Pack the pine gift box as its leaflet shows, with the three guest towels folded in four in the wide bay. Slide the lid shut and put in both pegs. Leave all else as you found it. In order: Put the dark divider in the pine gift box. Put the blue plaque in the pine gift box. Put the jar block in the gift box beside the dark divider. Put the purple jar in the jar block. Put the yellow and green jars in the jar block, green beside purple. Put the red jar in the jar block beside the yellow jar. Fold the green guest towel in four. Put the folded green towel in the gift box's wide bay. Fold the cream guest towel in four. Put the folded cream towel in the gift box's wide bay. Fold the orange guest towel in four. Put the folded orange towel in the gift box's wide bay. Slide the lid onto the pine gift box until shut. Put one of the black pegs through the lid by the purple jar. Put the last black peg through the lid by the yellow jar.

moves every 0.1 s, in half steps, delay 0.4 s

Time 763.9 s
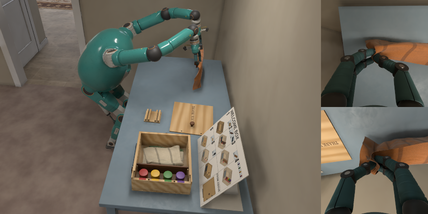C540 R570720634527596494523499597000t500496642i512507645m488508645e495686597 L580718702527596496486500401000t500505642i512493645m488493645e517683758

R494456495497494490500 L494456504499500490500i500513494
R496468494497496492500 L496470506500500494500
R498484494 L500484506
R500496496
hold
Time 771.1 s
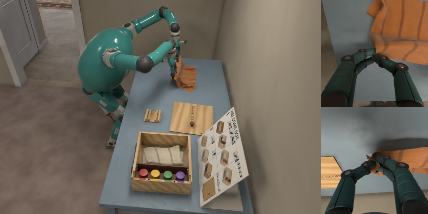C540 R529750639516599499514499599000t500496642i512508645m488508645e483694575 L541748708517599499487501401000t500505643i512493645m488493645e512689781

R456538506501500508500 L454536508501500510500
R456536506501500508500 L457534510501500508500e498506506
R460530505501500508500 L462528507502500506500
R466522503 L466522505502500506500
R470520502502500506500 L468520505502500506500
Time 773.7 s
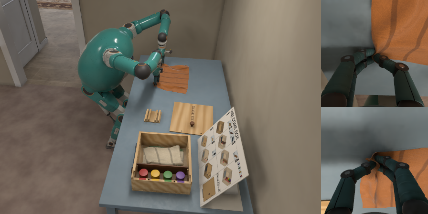C540 R499771643500600502514498599000t500495642i512509645m488509645e480702570 L511769713501600502487502401000t500506643i512492646m488493646e513696785

R498508494t500489502i500511502m500509501 L500504504t500511501i500496500m500496500
R498508494m500508501 L500504504t500510501i500497500
Rt500490501i500511501m500508500 Lt500510501i500496500m500496500
R498510496t500492501i500509501m500506500 L500504504
R498510494t500492501i500510501m500506500 L500504504t500507501i500496500m500496500
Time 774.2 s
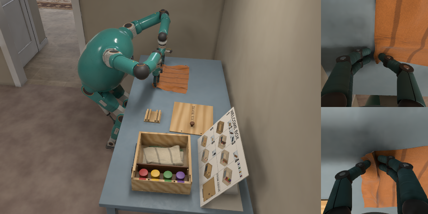C540 R499771641500600501514499599018t500482645i512516646m488518646e479701569 L511769715501600502487502401018t500519645i512483647m488483646e512696786

R498510494m500503500 L500504504
R498510494t500495501i500506501m500503500 L500504504t500506501i500497500m500497500
R498510494t500501500i500499500m500499500 L500504504t500505501i500498500
Rt500504499i500497500m500496500 L500504504t500505501i500497500m500497500
R498510494i500497500m500496500 L500504504
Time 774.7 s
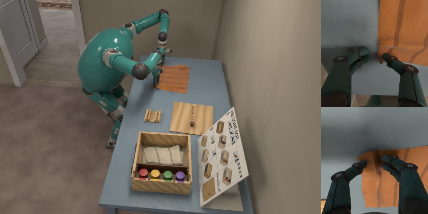C540 R499771640500600501514499599035t500474645i512525646m488527646e477701568 L511769716501600502487502401032t500527645i512478647m488478646e511697788

R498510494t500499500i500500501m500499500 L500504504t500504501i500496500m500496500
R498508494t500496501i500503501m500502501 L500504504
R497508492t500495501m500503500 L500504504t500502500
Rt500495501i500503500 Lt500501500
Ri500502500 Lt500499500
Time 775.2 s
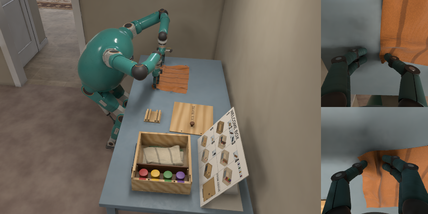C540 R499771639500600502514498599032t500476645i512525646m488526646e476701567 L511769717501600502487502401040t500532646i512475647m488475647e510697789

R498510498t500496501 Lt500498500
Lt500497500
R498508498t500496501i500501501 L500502502t500498500i500501500m500501500
R498502498 L500492502t500495499i500504499m500504499e496486500
R498492498t500495501 L500480504t500497500i500499500m500499500e492482503
R498482496 L502466504
R498472496t500500499 L504460504
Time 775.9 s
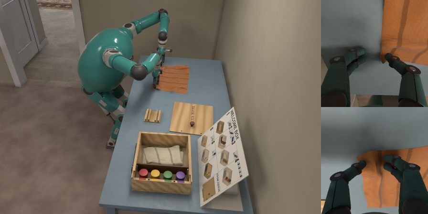C540 R499771638501600502514498599039t500472645i512528646m488529646e475701567 L511769718501600502487502401044t500533646i512472647m488472647e510697790

R498470498t500502499 L510462499t500501500
R498470502 L519466492
R500472506 L535470481
R503472512 L550472474500500502500
R504470522 L560470467
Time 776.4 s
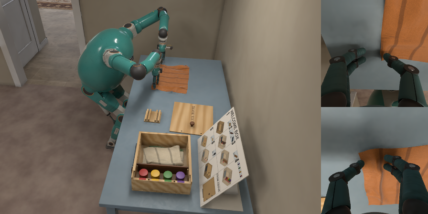C540 R498767637500600501514499599044t500468646i512529647m488529646e474700566 L512762719501600502487502401040t500529646i512472647m488472646e508693791

R504466530e522478522 L563470465500502502500e519488460
R505466538500500498500 L561472463
R508470544 L559474459
R508478548 L552480452
R510482551 L548486444
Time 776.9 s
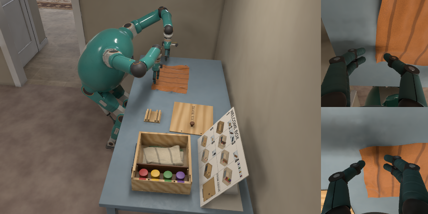C540 R499759640500600501514499599042t500469645i512529647m488529646e475696568 L522753713500600502487502401042t500530646i512471647m488471647e510691786

R510488553 L541492436
R511492555i500499499 L537496433500500500500t500499500
R511496555t500504500i500496499m500497500e536490551 L534496429
R511496555500500498500t500499500i500499499m500501500e532488552 L536496429
R508496553t500503500i500497500m500498500e530492552 L536496429
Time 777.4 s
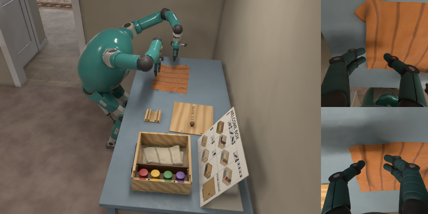C540 R501752652501600501514499599042t500469645i512529647m488529646e485692578 L537747701499600502486502401042t500530646i512471647m488471647e517689771

R508498552t500499500i500501500m500501500e526492550 L535496431i500501500m500501500
R510496543e519492541 L531496437
R507498536e517500533 L528496446
R504498528e512500523 L523496458
R503498518 L516498471
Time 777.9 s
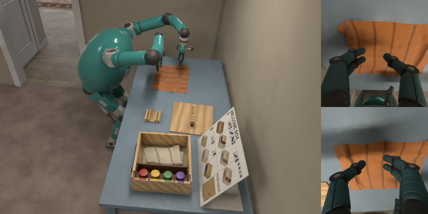C540 R503750667501600500514499599040t500471645i512527646m488528646e495690592 L547746682498600503486502401041t500529646i512471647m488471647e521691749

R501500510 L507500485
R500500504 L502500496
hold
hold
R500510498 L500512500
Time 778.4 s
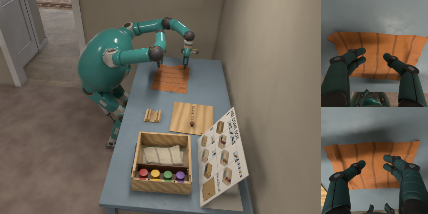C540 R505749676501600501514499599040t500471645i512528646m488528646e499689601 L554744668498600503486502401040t500529646i512472647m488472646e520693733

R500522498 L502526498
R500534498 L502538498
R498540498 L502542498498500500500
R498542500 L502546498
R498544500 L502546498
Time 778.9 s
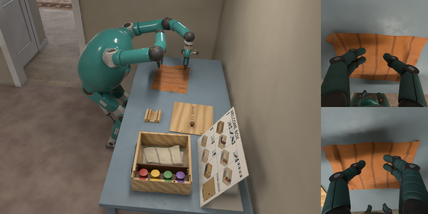C540 R505751676501600501514499599040t500470645i512528646m488528646e499689601 L554746668498600502486502401040t500529646i512472647m488472646e520693732

R498544498 L502546496500500498500
R500540498502500500500 L502544496
R500532498 L502540498
R498528498 L502532498
R500522500e502506502 L500524498
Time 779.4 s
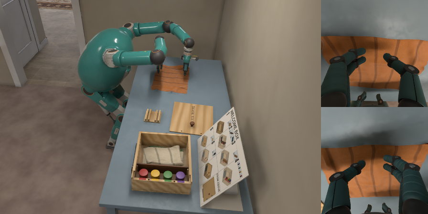C540 R505762676501600501514499599041t500470645i512528646m488528646e501695601 L555758667499600502486501401040t500529646i512472647m488472646e522699733

R500516500 L500520500
R500514500 L500518502
R500514500 L500514500
R500508500 L500508500
R500508500t500502500i500499500m500499500
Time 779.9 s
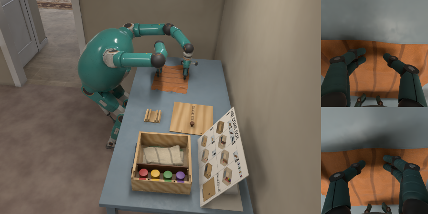C540 R504770676501600502514498599041t500470645i512528646m488528646e502700601 L555767666499600502486501401040t500529646i512472647m488472646e523704732

Rt500506499i500496500m500496499 L500508502500500500500
Rt500510498i500494499m500493499 Lt500501500
Ri500493499m500493499
Ri500495500 Li500499500
Rt500501501i500498501m500498500
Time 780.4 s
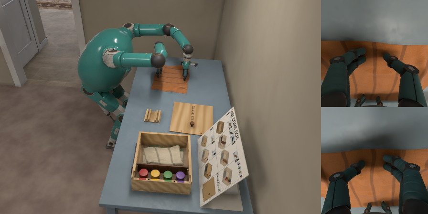C540 R504771676501600502514498599040t500470645i512528646m488528646e502700601 L555769666500600501486501401039t500529645i512472647m488472646e523705732

Rt500499501
Rm500500501 Lt500499500i500501500m500501500
Rt500497501i500501501m500502501 Lt500493499i500505499m500506499
Rt500495502i500503501m500504501 Lt500487497i500510498m500510498
Rt500494502i500504502m500505501 Lt500484495i500512497m500512497
Rt500493502i500505502m500505501 Lt500489497i500510498m500509498
Rt500492502i500505502m500505501 L502504500t500496500i500505500m500504500
